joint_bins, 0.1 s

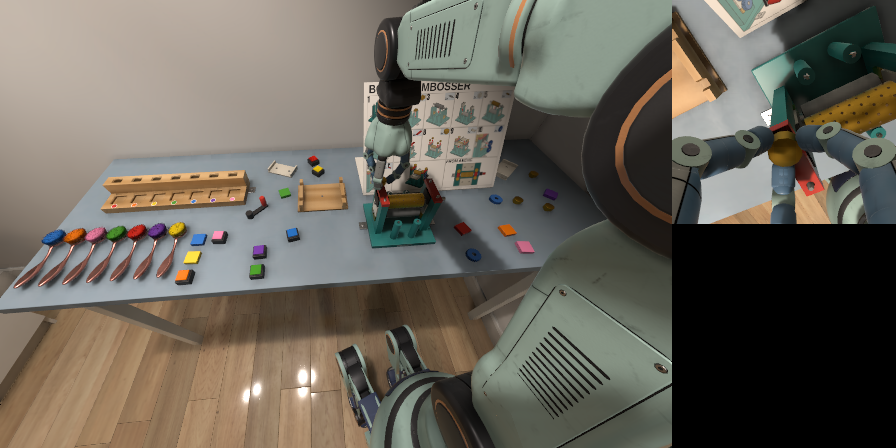R joints 7 -2 97 0 72 154, 420 -52 148, 0 -2 -100, -95 -32 1, 19, tips 0 -17 145, 15 9 146, -16 9 146. Torso joints 72. Base. Camera 76 185 507, 57 -20 -80, -34 -94 0

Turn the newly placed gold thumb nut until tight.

128 128 128 128 128 133 8 128 128 128 128 128 128 128 128 128 128 128 128 128
